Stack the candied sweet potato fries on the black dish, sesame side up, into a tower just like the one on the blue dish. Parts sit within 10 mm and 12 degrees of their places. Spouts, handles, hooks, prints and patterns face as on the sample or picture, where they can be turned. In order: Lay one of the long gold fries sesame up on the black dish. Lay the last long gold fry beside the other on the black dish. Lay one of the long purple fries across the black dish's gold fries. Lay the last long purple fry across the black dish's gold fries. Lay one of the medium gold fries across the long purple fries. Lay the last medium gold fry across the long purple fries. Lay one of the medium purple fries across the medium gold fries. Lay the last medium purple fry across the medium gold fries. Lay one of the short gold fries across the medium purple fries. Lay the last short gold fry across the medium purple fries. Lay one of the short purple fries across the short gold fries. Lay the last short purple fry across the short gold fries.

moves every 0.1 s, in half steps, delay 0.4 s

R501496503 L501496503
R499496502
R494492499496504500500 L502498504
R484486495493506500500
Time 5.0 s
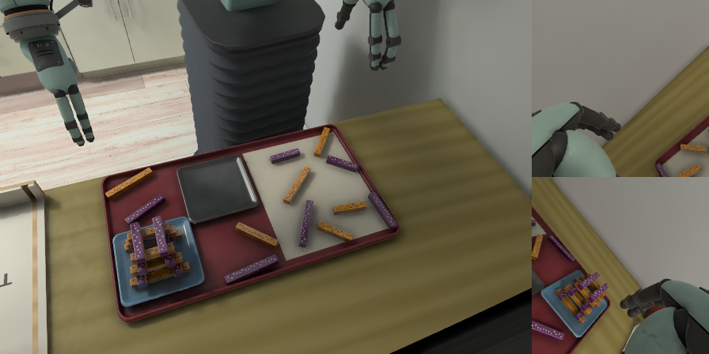C554 R435606357500600500542500409080t513490603i518589604m503590605e410507423 L536579370500600500458500591080t513510603i518411604m503411605e587534437

R480486495493506500500e439532522
R487494499e420552523 L500496504
R501504505502500501500e426562512
R517508507506496501500e443560502
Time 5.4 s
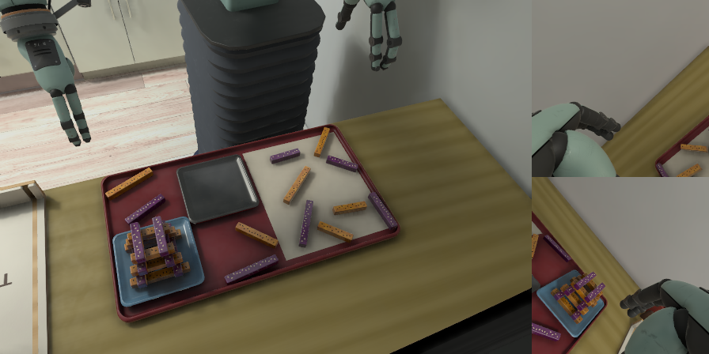C554 R433605356500600498540498408080t513490603i518589604m503590605e406508425 L536579370500600500458500591080t513510603i518411604m503411605e587534437

R523506509507492500500e462548494
R518504508504494500500e480528495
Re493512496
hold
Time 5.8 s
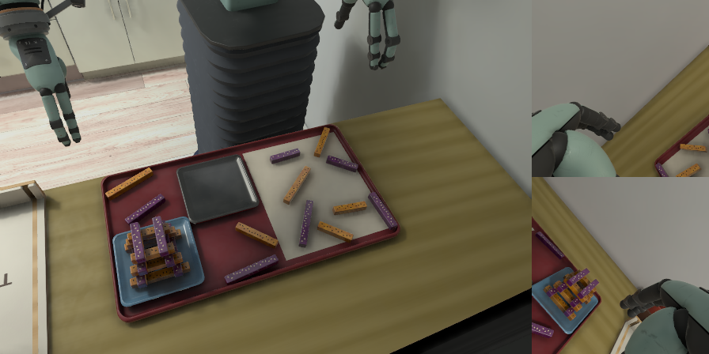C554 R433606356500600499540499409080t513490603i518589604m503590605e391520429 L536579370500600500458500591080t513510603i518411604m503411605e587534437

hold
hold
hold
hold
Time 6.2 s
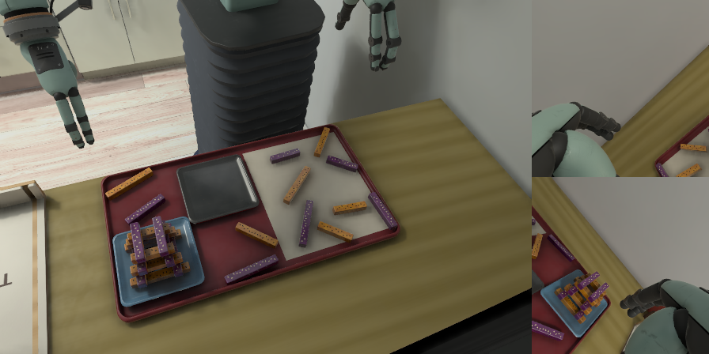C554 R435607357500600500542500409080t513490603i518589604m503590605e388524428 L536579370500600500458500591080t513510603i518411604m503411605e587534437

R502494504
R503492506
hold
hold
hold
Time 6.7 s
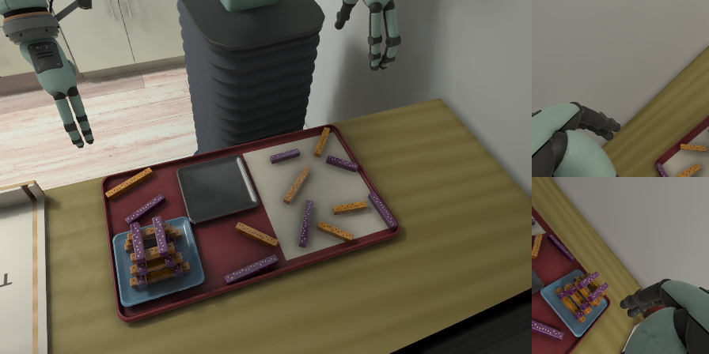C554 R435607357500600500542500409080t513490603i518589604m503590605e388523429 L536579370500600500458500591080t513510603i518411604m503411605e587534437

L501496503
R501496503
R501494503e506504506 Le498506499
Re510508510 L502494504e498512499
Re513514514 L502494504e499516497
Re511518518 Le498516499
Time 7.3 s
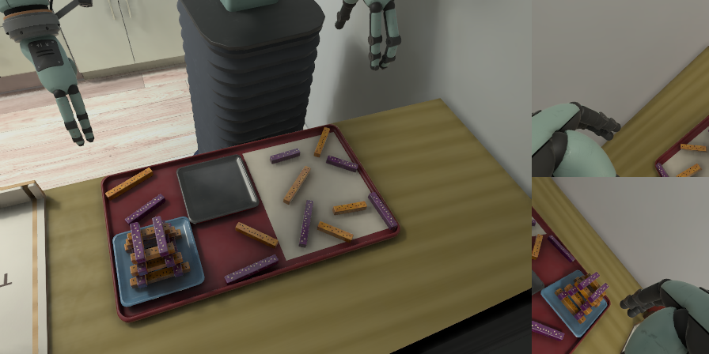C554 R435606357500600500542500409080t513490603i518589604m503590605e389523429 L536579370500600500458500591080t513510603i518411604m503411605e587534437

Re508522518 Le498518496
Re506524517 Le498518496
R501496503e504524514 L500496504e498516496
Re503522511 Le499514497
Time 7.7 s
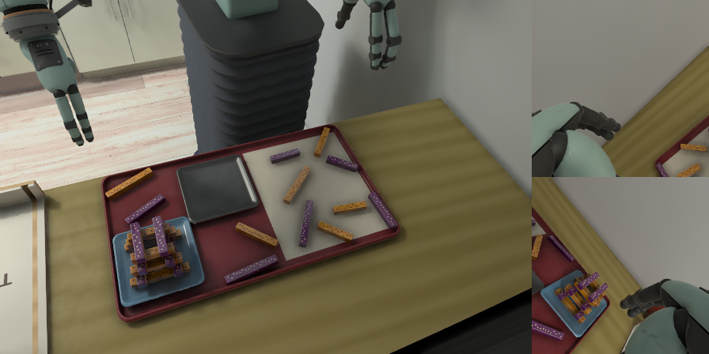C554 R435606357500600500542500409080t513490603i518589604m503590605e391525432 L536579370500600500458500591080t513510603i518411604m503411605e587537437

R501498503 L501498503
Re500510500 Le499506497
R500496504
hold
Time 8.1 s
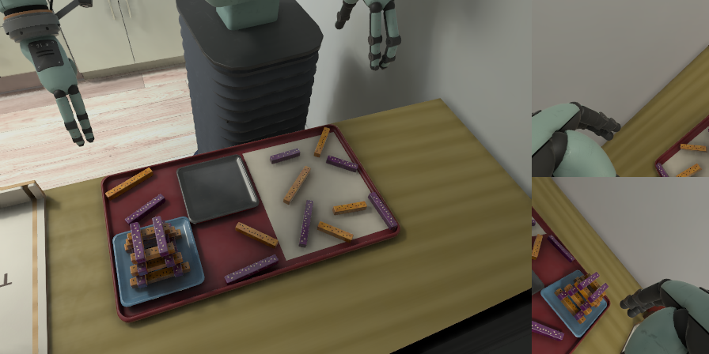C554 R435606357500600500542500409080t513490603i518589604m503590605e392530436 L536579370500600500458500591080t513510603i518411604m503411605e587541437

hold
hold
R501500503
R504514505500496500500t500506501i500494501m500494500
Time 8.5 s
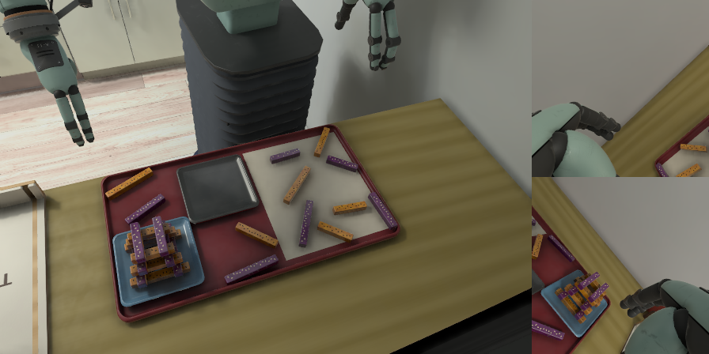C554 R435606357500600500542500409080t513490603i518589604m503590605e393531437 L536579370500600500458500591080t513510603i518411604m503411605e587541437

R507532508500492500500t500511501i500489501m500488500
R507554511500490500500t500511501i500488501m500488500
R508572514500486500500t500512500i500489500m500488500
R508580514500484500500t500511500i500489500m500488500
R510582515500484500500t500512500i500489500m500488500
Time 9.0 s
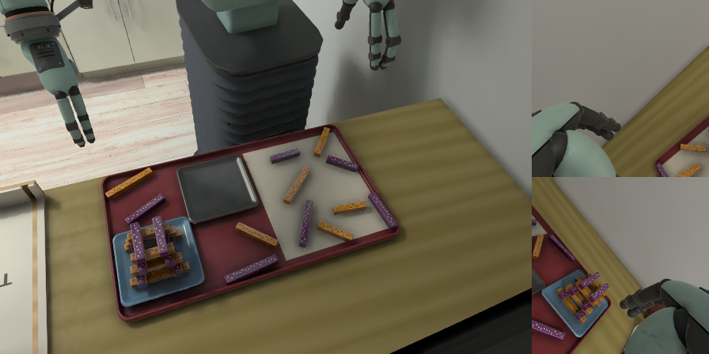C554 R435610358500600500545500411075t513495604i518583606m503584605e392532435 L536579370500600500458500591080t513510603i518411604m503411605e587541437

R512584516500484500500t500512500i500489500m500489500
R512584516499482502500t500507500i500497500m500498500
R511580513497484501500t500499500i500498500m500498500
R509570512498486499500t500502500i500498500m500497500
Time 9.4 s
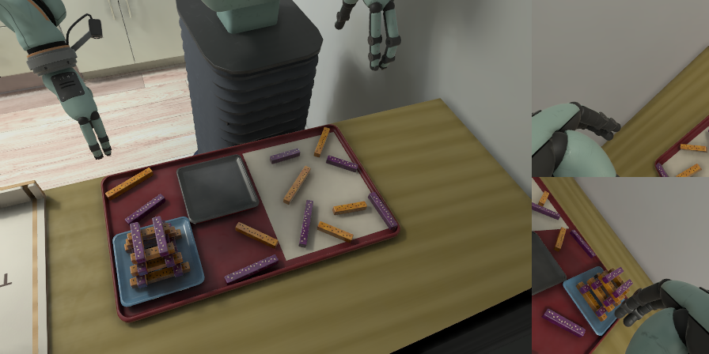C554 R437626360500600501553500415050t513507605i518570606m503571605e391538425 L536579370500600500458500591080t513510603i518411604m503411605e587541437

R506556510499488502500t500508499i500492499m500496499
R505540507499492502500t500502500i500498500m500498500
R503520506t500505499i500496499m500498499
Rt500498500i500502500m500500501
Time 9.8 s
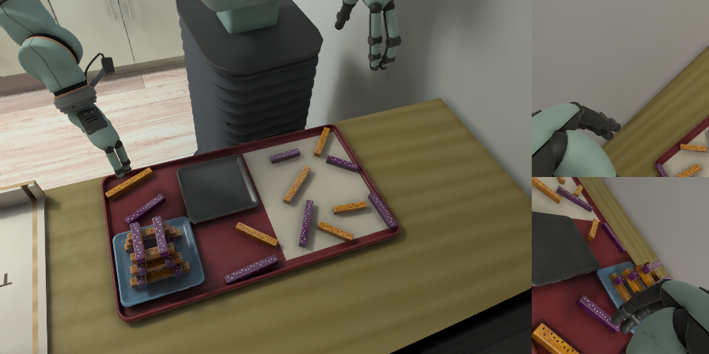C554 R439645362501600500563500422037t513514605i518564606m503564605e386552418 L536579370500600500458500591080t513510603i518411604m503411605e587541437

Rt500499500
hold
R501500503
R502514504m500500499
